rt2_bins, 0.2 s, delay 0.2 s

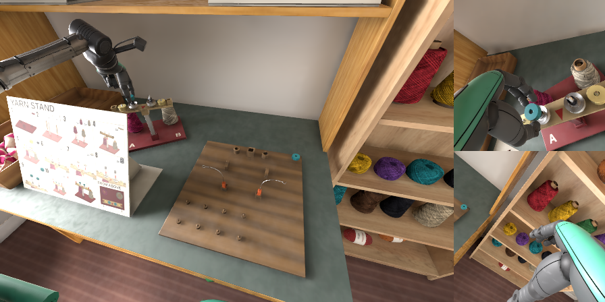R 352 -371 435, 0 0 -100, 100 0 0, 96, tips 15 -12 123, 21 106 124, 4 106 125, -13 107 122, -28 104 102. L 623 478 217, 0 1 -100, -81 -59 0, 30, tips 12 -26 124, 25 -70 125, 6 -71 125, -10 -42 56, -22 -41 51. Base. Head 12 39. Camera 126 18 508, 70 17 -70, 21 -98 -2

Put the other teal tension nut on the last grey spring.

0 128 128 128 128 128 128 0 128 128 128 128 128 128 128 128 128 128 128 128 128 128 128 127 128 130 128 128 128 156 128 128 128 128 128 128 128 129 128 128 130 129 128 128 131 128 128 128 128 128
